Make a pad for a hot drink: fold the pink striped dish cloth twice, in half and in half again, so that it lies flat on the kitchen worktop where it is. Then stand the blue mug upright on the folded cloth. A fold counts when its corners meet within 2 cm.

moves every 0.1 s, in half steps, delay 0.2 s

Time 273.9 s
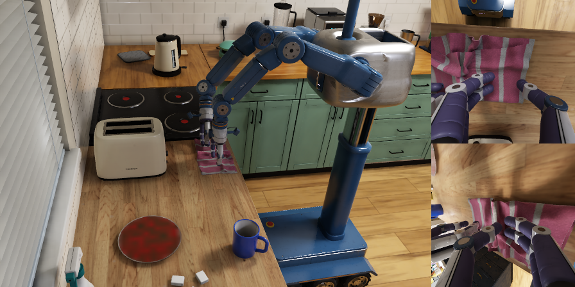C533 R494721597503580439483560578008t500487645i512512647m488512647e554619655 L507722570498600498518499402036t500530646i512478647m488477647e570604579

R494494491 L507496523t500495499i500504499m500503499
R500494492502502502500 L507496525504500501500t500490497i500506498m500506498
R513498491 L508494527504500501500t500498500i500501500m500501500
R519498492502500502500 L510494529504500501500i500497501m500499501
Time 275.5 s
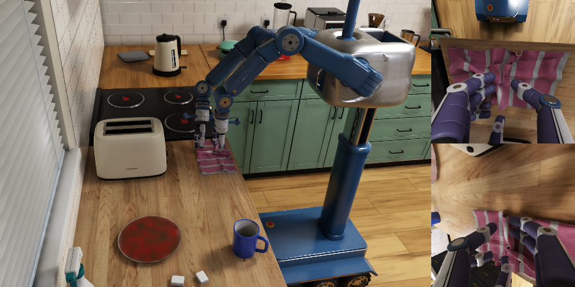C533 R489720590496583444481555582020t500481646i512518647m488518647e555622651 L508719589498600507518507402025t500522645i512479647m488480647e572602590

hold
hold
R515496501 L503498504
R503496505497500505500 L495496503
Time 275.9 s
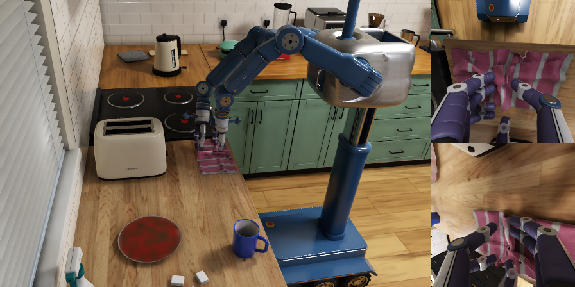C533 R489720589496583444481554582020t500481646i512518647m488518647e555622651 L509719590498600507518508402025t500522645i512479647m488480647e572602591

R492496510494502509500 L486496503498500498500
R480496514493504514500 L476498503496500499500
R474496513491504516500 L468500503494502499500
R480496510491502516500 L472512502
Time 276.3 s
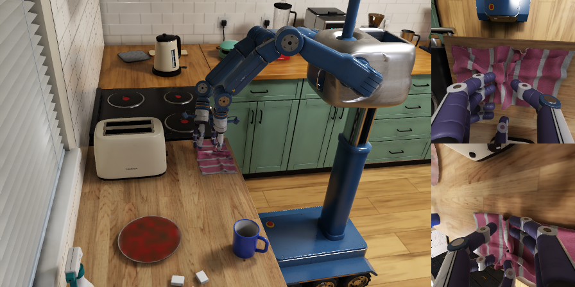C533 R486720590491581442480555581020t500481646i512518647m488518647e555622652 L506719590499600506518506402025t500522645i512479647m488480647e571605590

R489496508492502512500 L482522500496500501500
L492530502
L501530504
R515492501 L505526505
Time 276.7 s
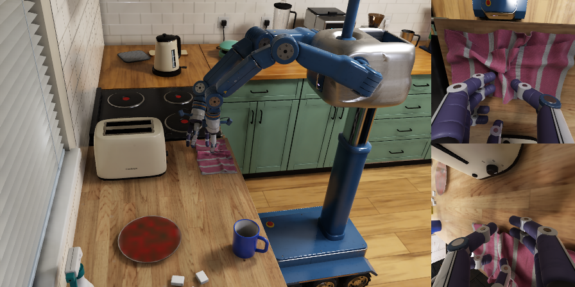C533 R479720592483578439477557579020t500481646i512518647m488518647e553624654 L500722589499600503518503402025t500522645i512479647m488480647e568611589

L507518503
R515494501 L507508503
hold
hold
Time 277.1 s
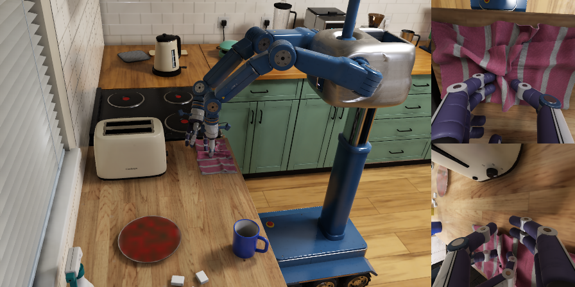C533 R479720592482577439476557579020t500481646i512518647m488518647e553624654 L499728589499600502518503402025t500522645i512479647m488480647e567616588

Lt500501500
hold
Lt500495500i500506500m500505500
Lt500495500
Lm500505500
Lt500495500i500506500m500505500
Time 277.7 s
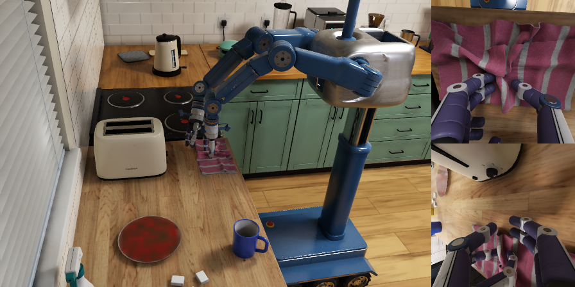C533 R479720592482577439476557579020t500481646i512518647m488518647e553624654 L499728589499600502518503402024t500521645i512480647m488480647e567616588

Lt500495500i500506500m500505500
Lt500495500i500506500m500505500
Lt500495500i500506500m500506500
Lt500495500i500506499m500506500
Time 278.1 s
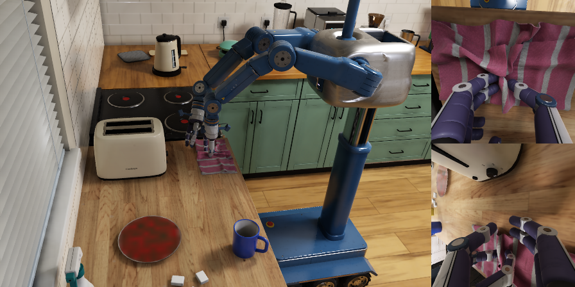C533 R479720592482577439476557579020t500481646i512518647m488518647e553624654 L499728589499600502518503402011t500515645i512487647m488486647e567616588

Lt500495500i500507499m500506500
Lt500495500i500507499m500506500
Lt500494500m500506500
L509498504t500498499i500507499m500507499
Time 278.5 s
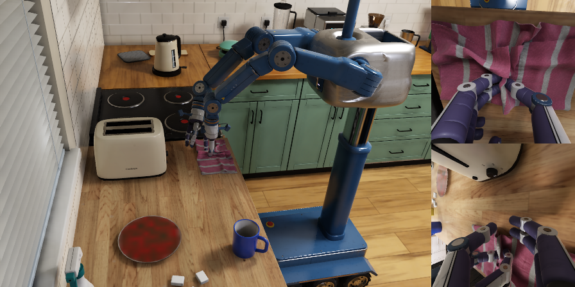C533 R479720592482577439476557579020t500481646i512518647m488518647e553624654 L499728589499600502518503402000t500510646i512493647m488492647e567616588

Lt500494498i500505498m500506498
Lt500488495i500510496m500510496
Lt500483492i500513494m500513494
Lt500483492
Lt500483492i500513494
Lm500513494
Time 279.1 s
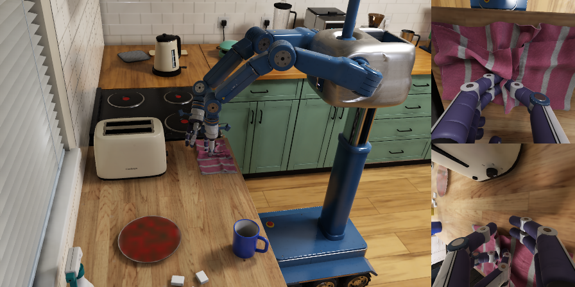C533 R479720592482577439476557579020t500481646i512518647m488518647e553624654 L499728589499600502518503402000t500510647i512494648m488495648e567616588

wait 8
L507494505
L507488505
L507482503
L507476503
L507470503
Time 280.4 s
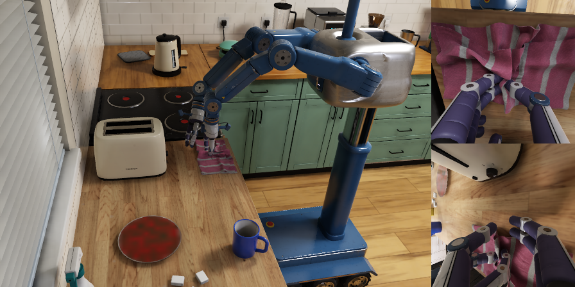C533 R479720592482577439477557579020t500481646i512518647m488518647e553624654 L499726589499600502518503402000t500509647i512494648m488495648e567614589

L507466505
L509468504
L507472505
L507484505
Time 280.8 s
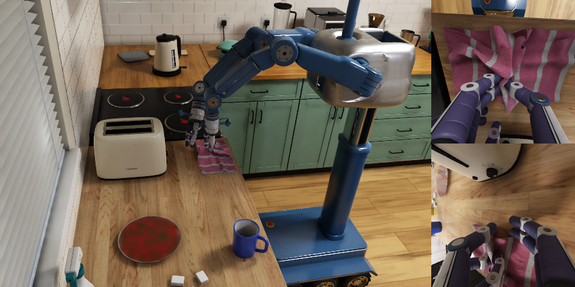C533 R479720592482577439476557579020t500481646i512518647m488518647e553624654 L499720589499600502518503402000t500509647i512494648m488495648e569610589

hold
L505496503
hold
hold
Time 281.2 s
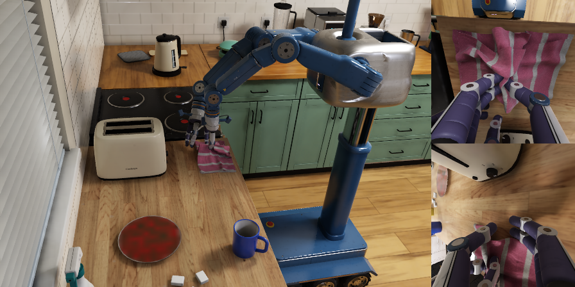C533 R479720592482577439476557579020t500481646i512518647m488518647e553624654 L499719589499600502518503402000t500509647i512494648m488495648e569609590

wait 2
R516494497 L509496504507504503500
R517492492496498501500 L509496502512506508500
R516490491496496501500 L508498500519508512500
R518490488496496501500 L508498500523508514500
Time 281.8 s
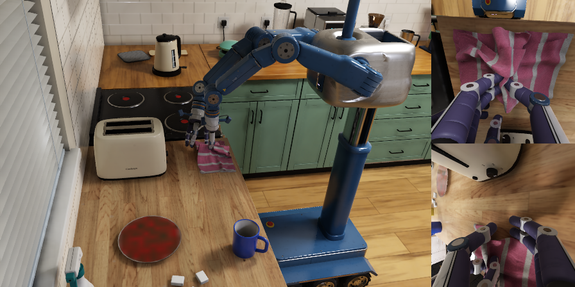C533 R479720592482577439477557579020t500481646i512518647m488518647e553624654 L499719589498600504517504402000t500509647i512494648m488495648e569609589

R518490488496496501500 L508498498524510516500
R518492486496496501500 L508498498524510516500
R518492488496496501500 L508498500526510515500
R520492488496496501500 L508498500526510515500
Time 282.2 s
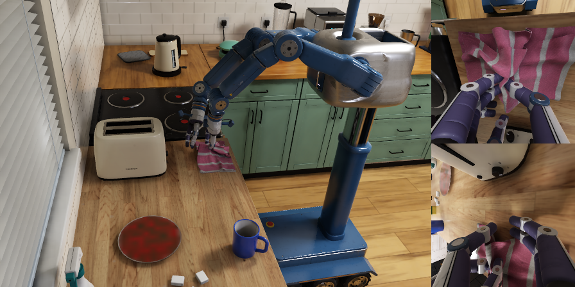C533 R479719590483576437475558577020t500481646i512518647m488518647e554624654 L499719589490598518511519402000t500509647i512494648m488495648e570605584

R520492490496496501500 L510498498524510516500
R520492490496496501500 L508498498522510516500
R521494494 L508498500519508512500
R520494496498498498500 L506498501514506509500
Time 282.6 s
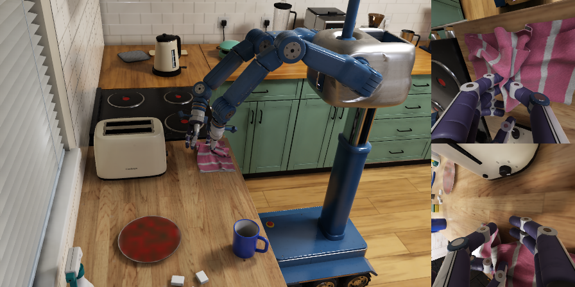C533 R480718587484575436472559576020t500481646i512518647m488518647e554625653 L500719589481592535501536407000t500509647i512494648m488495648e570604576

R518494498498498498500 L507498503
R519496502
hold
hold
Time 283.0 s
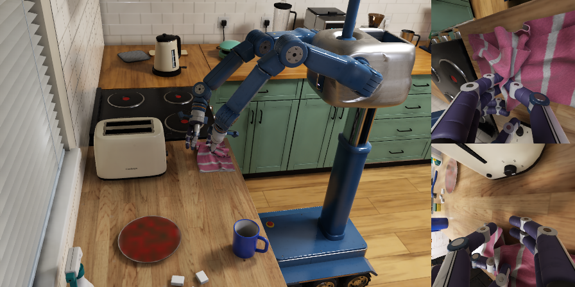C533 R480717585485574435472560575020t500481646i512518647m488518647e554626652 L500719588476586545495545411000t500509647i512494648m488495648e570605571

hold
hold
hold
hold
R523490503498498500500t500498500i500502500m500502500
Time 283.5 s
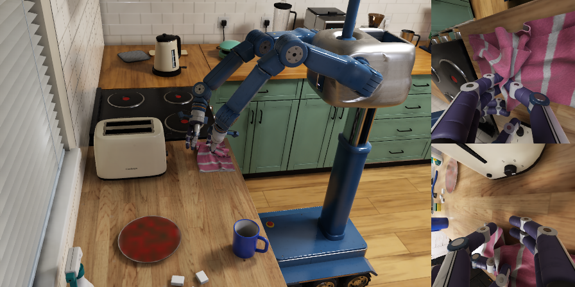C533 R480718585485574435472560575020t500481646i512518647m488518647e554626652 L500719588477586545495545411000t500509647i512494648m488495648e570605571

R529484504
R536484505499498496500t500498500
R540488504502496489500
R540494506503494485500
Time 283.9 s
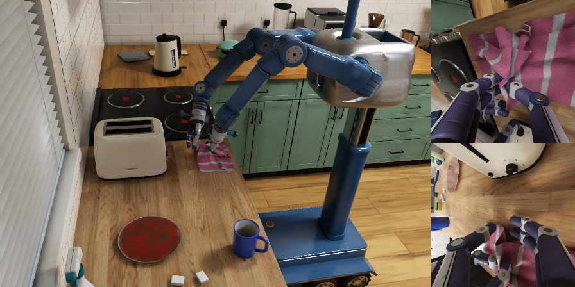C533 R482716585485574435471560575023t500479646i512520647m488520647e554624652 L500719588477586545495545411000t500509647i512494648m488495648e570605571

R540498508503494485500
R538502508503494485500
R536502507503496487500
R528502508502498491500
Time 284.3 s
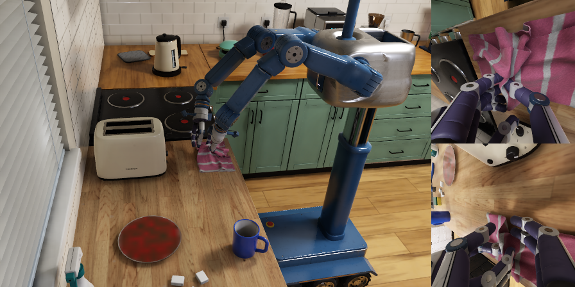C533 R487716586494577436475560576024t500479646i512520647m488520647e555621652 L500719588477586545495545411000t500509647i512494648m488495648e570605571

R524500505
hold
hold
R519498504
R520498506
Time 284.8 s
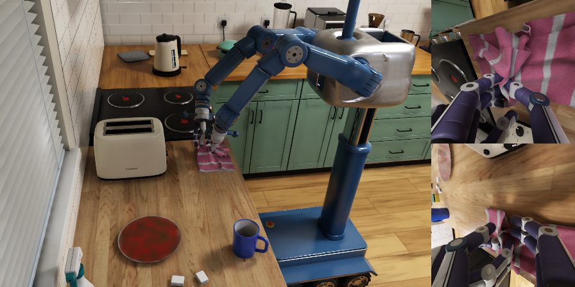C533 R489716587498578438476560576024t500479646i512520647m488520647e555622652 L500719588477586545495545411000t500509647i512494648m488495648e570605571

R522498506498498500500
R521502502
R520506496
R521508492
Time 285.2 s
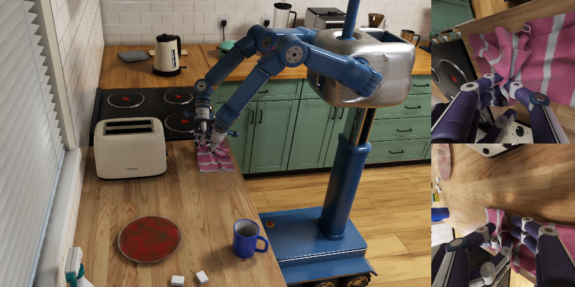C533 R490716588498578438476560576024t500479646i512520647m488520647e555621652 L500719588477586545495545411000t500509647i512494648m488495648e570605571

R518506490
R516502491
hold
hold
